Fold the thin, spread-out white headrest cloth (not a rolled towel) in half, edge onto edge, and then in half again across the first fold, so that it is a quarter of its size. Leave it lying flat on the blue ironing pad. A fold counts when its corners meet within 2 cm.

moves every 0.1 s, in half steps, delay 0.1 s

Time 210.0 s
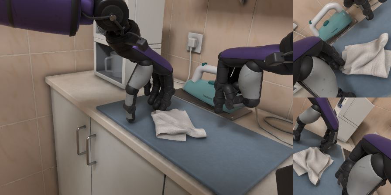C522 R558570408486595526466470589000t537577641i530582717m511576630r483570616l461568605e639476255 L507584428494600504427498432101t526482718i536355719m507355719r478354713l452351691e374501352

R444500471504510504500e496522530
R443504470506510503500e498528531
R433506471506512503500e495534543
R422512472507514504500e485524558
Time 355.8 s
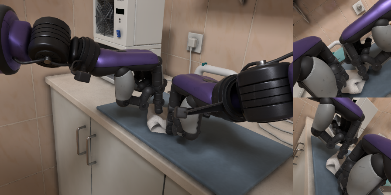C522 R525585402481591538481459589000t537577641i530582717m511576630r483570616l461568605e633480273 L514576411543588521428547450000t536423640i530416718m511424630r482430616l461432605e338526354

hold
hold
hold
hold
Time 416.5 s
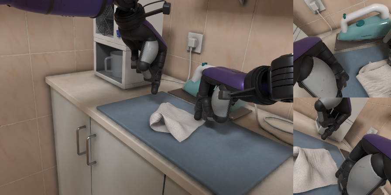C522 R550586427481590538480458589000t537577641i530584718m511576630r483570616l461568605e634486273 L512573449509599487458491410000t536423640i531418717m511424630r482430616l461432605e400499344

R514500497
R514500497
R513502498
R511502500
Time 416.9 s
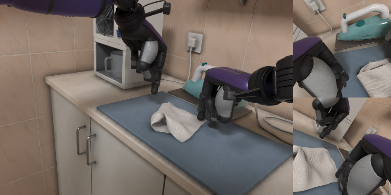C522 R553586427481590538480458589000t537577641i530584718m511576630r483570616l461568605e635486272 L512573449509599487458491410000t536423640i531418717m511424630r482430616l461432605e400499344

hold
R506500497
Ri500499499
hold
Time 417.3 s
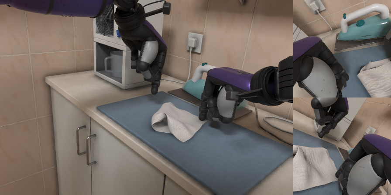C522 R554586427481590538481458589000t537577641i530584718m511576630r483570616l461568605e635486271 L512573449509599487458491410000t536423640i531418717m511424630r482430616l461432605e400499344

Ri500498499
Ri501492497
R500492497i502490497
R503474497i502490496
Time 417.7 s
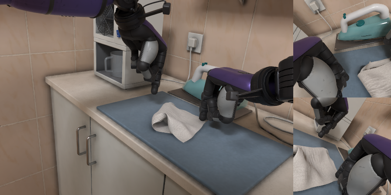C522 R554586427481590538481458589000t537577641i531581717m511576630r483570616l461568605e635486271 L512573449509599487458491410000t536423640i531418717m511424630r482430616l461432605e400499344

R507456507i501495498
R512448531i499502501
R515456551i499506503
R512474551
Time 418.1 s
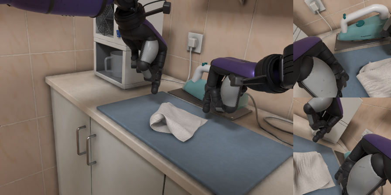C522 R556578431481590539481458589000t537577641i531577716m511576630r483570616l461568605e634480272 L512573449509599487458492410000t536423640i531418717m511424630r482430616l461432605e400499344

R509488534i499505502
R504492513
hold
R500496497501502499500
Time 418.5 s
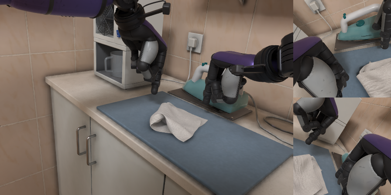C522 R558576438481591537480459589000t537577641i530583718m511576630r483570616l461568605e628473278 L512573449509599487458492410000t536423640i531418717m511424630r482430616l461432605e399499344

hold
hold
hold
R500496497
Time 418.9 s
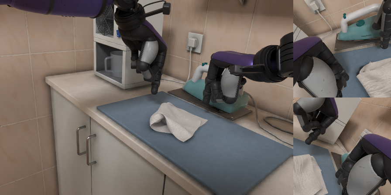C522 R558576438481591537480459589000t537577641i530584718m511576630r483570616l461568605e628473278 L512573450509599487458491410000t536423640i531418717m511424630r482430616l461432605e400499344

hold
R501498496
hold
hold
hold
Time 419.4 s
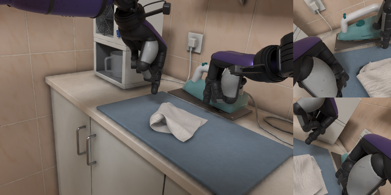C522 R558576438481591538481459589000t537577641i530584718m511576630r483570616l461568605e628473278 L512573449509599487458491410000t536423640i531418717m511424630r482430616l461432605e400499344

R501504482
R504514465
R502530455
R498544456
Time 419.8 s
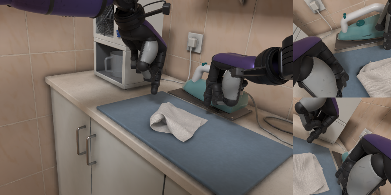C522 R558577434482591538480459589000t537577641i530584718m511576630r483570616l461568605e630475275 L512573450509599486458491410000t536423640i531418717m511424630r482430616l461432605e400499344

R494540469
R496526485
R498510493
hold
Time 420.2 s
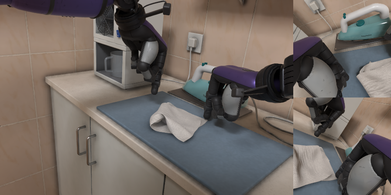C522 R558585428482591538481459589000t537577641i530584718m511576630r483570616l461568605e635485271 L512573450509599487458491410000t536423640i531418717m511424630r482430616l461432605e400499344

hold
hold
hold
hold
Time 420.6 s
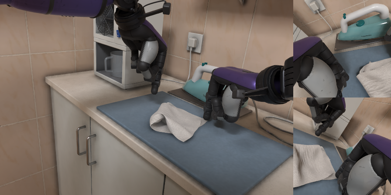C522 R558586428481591538481459589000t537577641i530584718m511576630r483570616l461568605e635485271 L512573449509599487458491410000t536423640i531418717m511424630r482430616l461432605e400499344

R499498499
hold
hold
hold
hold
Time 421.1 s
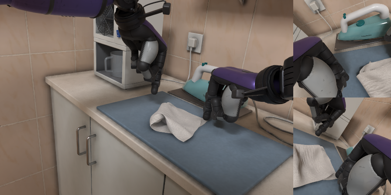C522 R558586428481591538481459589000t537577641i530584718m511576630r483570616l461568605e635484271 L512573449509599487458491410000t536423640i531418717m511424630r482430616l461432605e400499344

R500498497
R500500497
R500502497
R500504497
R500504497
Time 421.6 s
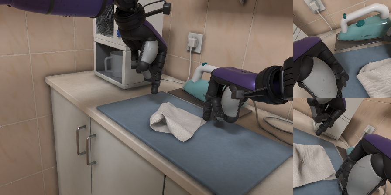C522 R558586428481591538480459589000t537577641i530584718m511576630r483570616l461568605e635485271 L512573449509599487458491410000t536423640i531418717m511424630r482430616l461432605e400499344

hold
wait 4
R497504497
R493502499
R489502500
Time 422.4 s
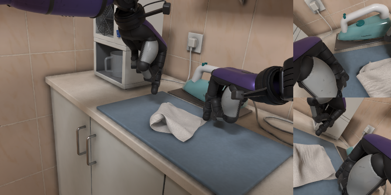C522 R557586428481591538481459589000t537577641i530584718m511576630r483570616l461568605e635485271 L512573449509599487458491410000t536423640i531418717m511424630r482430616l461432605e400499344

R487502502
R486502500
R486502500i500501500
R487502499
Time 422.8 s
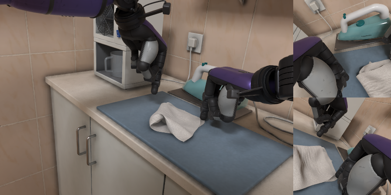C522 R555586429481591538480459589000t537577641i530583718m511576630r483570616l461568605e634485273 L512573449509599487458492410000t536423640i531418717m511424630r482430616l461432605e400499344

R489502500
R489502500i500499500
R487502499i500498499
R487504499i500499499
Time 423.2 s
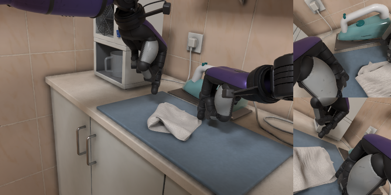C522 R553586429482591538480459589000t537577641i530583718m511576630r483570616l461568605e634485274 L512573449509599487458492410000t536423640i531418717m511424630r482430616l461432605e400499344

R486504500i500499499
Ri501494498
Ri501492498
R497504497i502491497
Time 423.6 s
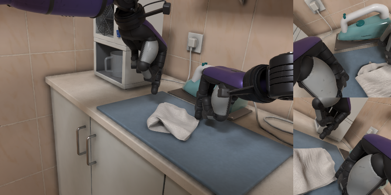C522 R551586430482591538480459589000t537577641i531581717m511576630r483570616l461568605e633486275 L512573449509599487458492410000t536423640i531418717m511424630r482430616l461432605e400499344

R497504497i501495498
Ri501495498
Ri500498499
R500496497
